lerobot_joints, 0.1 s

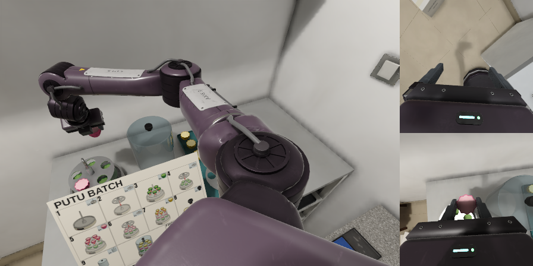R joints 82 47 -82 72 -77 -36 -26, 652 -394 256, 38 -37 -85, -70 -71 0, 45. L joints 21 1 15 77 -54 -93 39, 557 263 84, 10 0 -99, 0 -100 0, 110. Torso joints 855. Base. Head -66 45. Camera 90 -76 749, 28 -65 -70, -92 -40 0
{"right_j1.pos": 81.9, "right_j2.pos": 47.0, "right_j3.pos": -81.7, "right_j4.pos": 72.2, "right_j5.pos": -76.9, "right_j6.pos": -35.7, "right_j7.pos": -25.7, "right_grip.pos": 41, "left_j1.pos": 21.4, "left_j2.pos": 1.4, "left_j3.pos": 15.2, "left_j4.pos": 76.9, "left_j5.pos": -53.9, "left_j6.pos": -93.2, "left_j7.pos": 38.9, "left_grip.pos": 100, "t1.pos": 855.2, "forward.pos": 0.0, "left.pos": 0.0, "turn_left.pos": 0.0, "pan.pos": -66.3, "tilt.pos": 44.7}

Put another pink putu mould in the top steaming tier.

{"right_j1.pos": 81.3, "right_j2.pos": 36.9, "right_j3.pos": -82.4, "right_j4.pos": 63.7, "right_j5.pos": -77.5, "right_j6.pos": -38.2, "right_j7.pos": -21.5, "right_grip.pos": 36, "left_j1.pos": 21.4, "left_j2.pos": 1.4, "left_j3.pos": 15.3, "left_j4.pos": 76.9, "left_j5.pos": -54.0, "left_j6.pos": -93.2, "left_j7.pos": 38.8, "left_grip.pos": 100, "t1.pos": 855.1, "forward.pos": 0.0, "left.pos": 0.1, "turn_left.pos": 0.0, "pan.pos": -66.2, "tilt.pos": 44.7}
